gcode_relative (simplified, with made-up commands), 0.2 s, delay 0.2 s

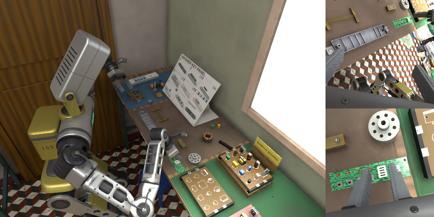R 472 -87 70, 45 12 -88, 27 -96 0, 28. L 264 315 210, 48 -59 -65, -40 -81 43, 110. Base. Camera 282 -745 932, 14 76 -64, 98 -17 0

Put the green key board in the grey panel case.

T1 G91 G1 X0.1 Y0.0 Z-13.6 A0.0 B0.0 C0.0 S24.1
